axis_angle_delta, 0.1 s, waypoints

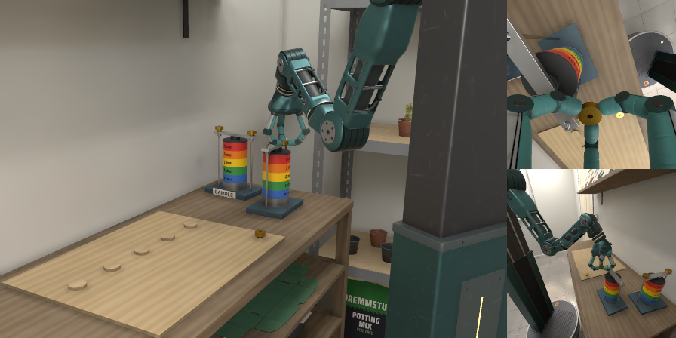R 508 -38 207, -1 0 -100, -93 37 1, 23, tips 0 -22 135, 16 9 136, -17 10 135. Base. Camera -692 769 509, 83 -49 -25, -50 -86 2

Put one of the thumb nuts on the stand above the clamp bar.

position: 6.2 -4.2 1.5; rotation: -0.24 -0.47 -0.85 1.3; gripper: 0.8; thumb: 0.0 0.2 -0.1; index: -0.4 -0.4 -0.3; middle: 0.4 -0.4 -0.3
base: 0.0 0.0 0.0
